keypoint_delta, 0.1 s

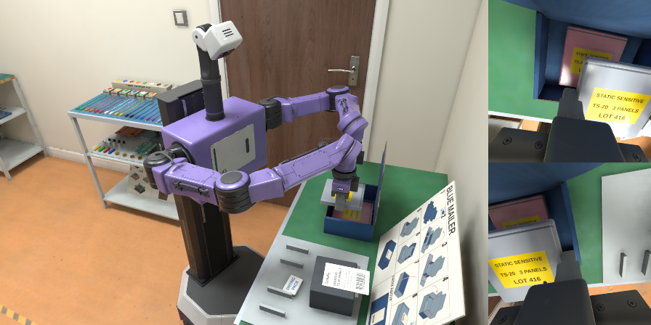R 250 745 854, 1 100 3, -37 3 -93, 0. L 301 744 986, -2 100 -4, -36 -4 -93, 0. Base. Camera 1641, -4 55 84, 100 7 0

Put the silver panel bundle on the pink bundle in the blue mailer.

R519499522504500508501501500 L518499517497500494500501502 B500500500
